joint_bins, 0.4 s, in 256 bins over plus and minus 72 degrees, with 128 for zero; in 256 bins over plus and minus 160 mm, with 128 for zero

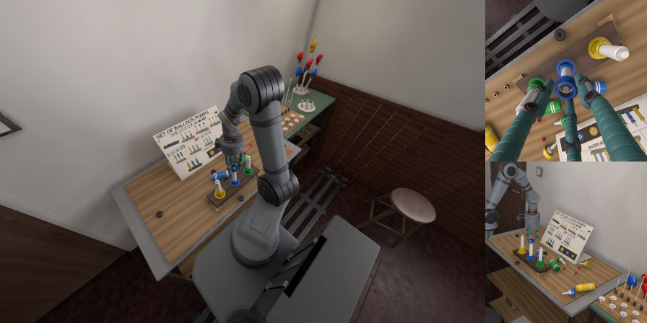R joints 73 -62 19 128 -10 40 -31, 384 -202 187, -1 0 -100, -18 98 0, 43. Torso joints 809. Base. Camera -5 115 847, 45 -44 -78, -70 -71 0

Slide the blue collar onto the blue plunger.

129 127 144 131 134 105 134 68 128 128 128 128
